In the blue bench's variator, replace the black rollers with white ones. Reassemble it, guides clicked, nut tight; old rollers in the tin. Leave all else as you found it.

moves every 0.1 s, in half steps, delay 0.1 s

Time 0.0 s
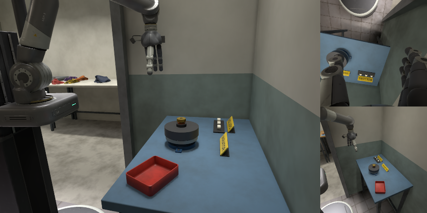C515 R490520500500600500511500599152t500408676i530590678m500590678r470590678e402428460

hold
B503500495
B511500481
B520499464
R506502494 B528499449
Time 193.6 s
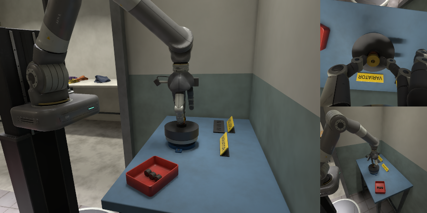C515 R519562435500600500550500586027t500473675i530611668m500522677r470614665e438436425

R500498500500602500500i500497502r500492505
R500498500500604500500r500492505
R500498500500604500500r500492505
R500498500500604500500i500499500r500492505
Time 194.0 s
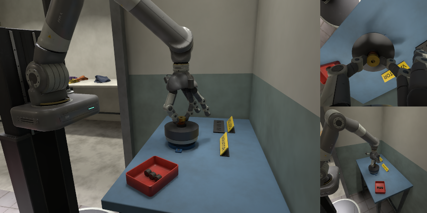C515 R519562435500600500594500534027t500473675i530608670m500522677r470606671e439435430

R500498500500604500500i500499501r500491504
R500498500500604500500i500498501
R498498499500604500500i500496502r500495502
R498498499500604500500i500498501
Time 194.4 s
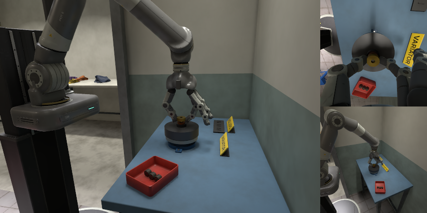C515 R519562435500600500584500446027t500473675i530605672m500522677r470595676e439435436

R498498499499604502500i500497502
R498498499499604502500i500496502
R500498500500604500500
R498498499498604499500i500499500
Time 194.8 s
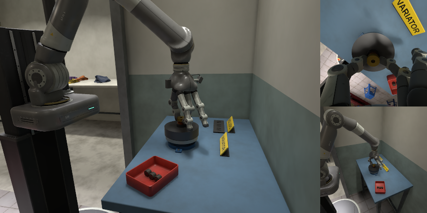C515 R518562434500600500530500404027t500473675i530602674m500522677r470595676e439435441

R497498501498604499500i500498501
R499498502500604500500
R497498501500606500500i500496502
R497498501500606500500e499502516
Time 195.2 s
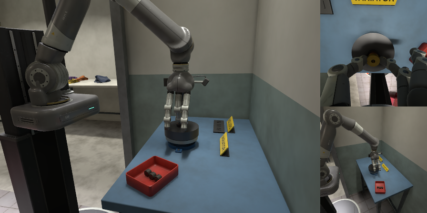C515 R518562435500600500443500418027t500473675i530599675m500523677r470594676e439435446

R499498502500604500500
R499498502500604500500
R499498502498604499500
R499498502498584499500
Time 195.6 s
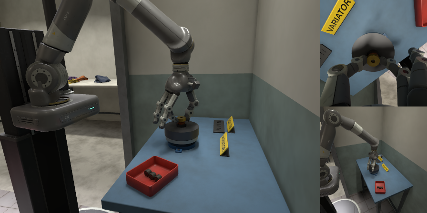C515 R518562435500600500401500485027t500473675i530597676m500523677r470594676e440435451

R500498500500542500500
hold
hold
hold
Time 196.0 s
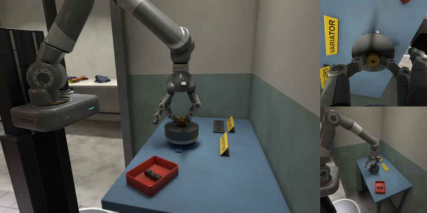C515 R518562435500600500400500504027t500473675i530597676m500523677r470594676e440436452

hold
hold
R500496500
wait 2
R498496499501496498500t500510497i500499500m500484495
R500496500501494498500t500501500i500499500m500498500
